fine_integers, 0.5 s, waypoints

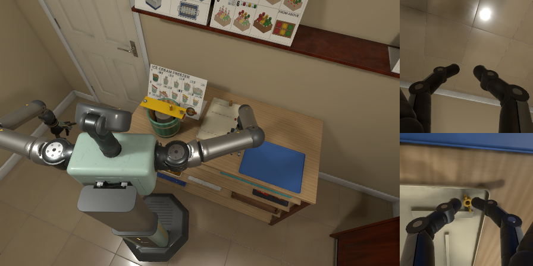R 404 -586 44, -8 2 -100, -98 20 8, 13, tips 0 -16 145, 23 103 129, 0 15 147, -23 103 129. L 420 544 52, 1 1 -100, -99 15 -1, 19, tips 0 19 145, 23 -102 129, 0 -17 147, -23 -103 129. Base. Camera -328 -308 1327, 53 -2 -85, 1 -100 3
40443,-58643,4393,19585,-23897,-986,1309,0,-1623,14488,2303,10270,12896,0,1456,14664,-2303,10253,12920,41976,54407,5246,-20370,23765,42,1885,0,1913,14487,2303,-10239,12926,0,-1742,14699,-2303,-10260,12901,0,0,0

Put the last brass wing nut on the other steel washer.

40382,-58654,2092,19582,-23911,-979,1347,0,-1601,14485,2303,10275,12889,0,1466,14660,-2303,10220,12963,41964,54403,5253,-20370,23764,40,1908,0,1874,14479,2303,-10244,12978,0,-1753,14695,-2303,-10327,12821,2,-2,2
